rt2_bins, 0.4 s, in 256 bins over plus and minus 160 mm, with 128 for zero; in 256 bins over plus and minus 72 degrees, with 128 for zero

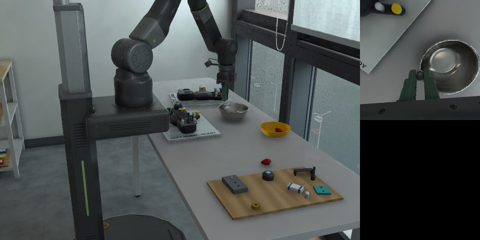R 488 119 120, 0 -1 -100, 66 75 -1, 12. Base. Camera -165 -1411 637, 26 90 -35, 96 -28 0

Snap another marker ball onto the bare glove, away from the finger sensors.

0 116 221 127 128 128 124 255 128 128 128
